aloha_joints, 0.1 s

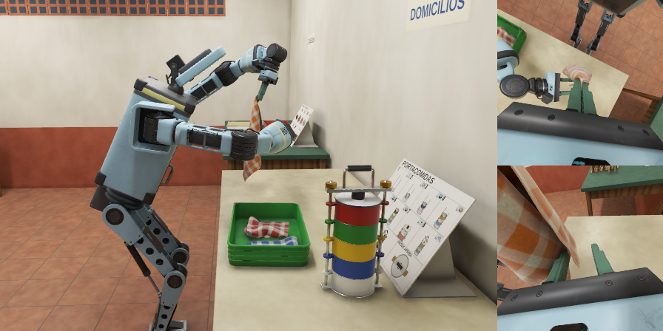R joints 107 26 -85 82 136 -58 -68, 510 39 191, -28 82 -50, 95 31 -1, 42. L joints 151 5 -101 53 143 -115 -114, 479 38 430, -36 -7 -93, -18 98 0, 2. Torso joints 412. Base. Camera 264 -1730 580, 9 96 -25, 100 -9 0
[2.629, 0.095, -1.765, 0.921, 2.490, -2.008, -1.995, 0.02, 1.872, 0.449, -1.484, 1.431, 2.376, -1.018, -1.195, 0.38, 0.412, 0.000, 0.000, 0.000]

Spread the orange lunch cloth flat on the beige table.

[2.629, 0.094, -1.765, 0.920, 2.490, -2.009, -1.996, 0.00, 1.869, 0.461, -1.485, 1.457, 2.370, -1.007, -1.186, 0.15, 0.412, 0.000, 0.000, 0.000]
